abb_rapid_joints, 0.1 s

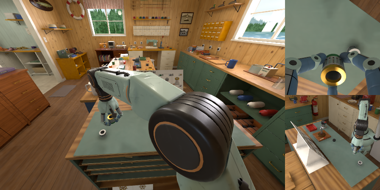R joints -42 25 67 -8 80 -49, 425 357 119, 0 -1 -100, -2 100 -1, 29, tips 0 -21 146, 20 11 146, -20 11 146. Torso joints 155. Base. Head -2 34. Camera 70 206 523, 82 -3 -57, -4 -100 0
MoveAbsJ [-41.9,24.6,66.7,-8.0,80.4,-48.7], vmax, fine, tool0;
g_MoveTo 28.6;
Set_thumb [0.0,-21.0,145.9];
Set_index [20.1,11.5,146.1];
Set_middle [-19.8,11.2,145.8];
Set_torso [155.0];
Set_base [0.0,0.0,0.0];
Set_head [-2.3,34.5];

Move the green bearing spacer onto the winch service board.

MoveAbsJ [-45.4,29.2,60.8,-8.2,81.9,-45.4], vmax, fine, tool0;
g_MoveTo 13.6;
Set_thumb [0.0,-13.2,142.8];
Set_index [8.7,4.7,141.1];
Set_middle [-9.4,5.3,141.4];
Set_base [0.1,0.0,0.0];
